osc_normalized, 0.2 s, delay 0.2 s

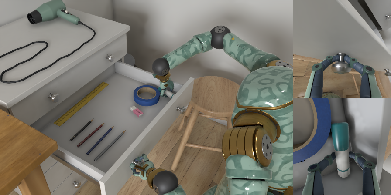R 493 -162 542, -7 -34 -94, -19 -92 35, 20, tips 0 -15 96, 0 15 96. L 406 217 553, 80 -37 -47, -2 -81 59, 6, tips 0 9 94, 0 -8 94. Camera 103 655 1263, 40 -66 -64, -85 -53 2

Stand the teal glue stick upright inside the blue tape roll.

[0.053, 0.132, 0.085, 0.069, -0.005, 0.027, 0.88, 0.000, 0.000, 0.000, 0.000, 0.000, 0.000, 0.000, 0.000, 0.000, 0.000, 0.000, 0.000, 1.00, 0.000, 0.000, 0.000, 0.000, 0.000, 0.000]
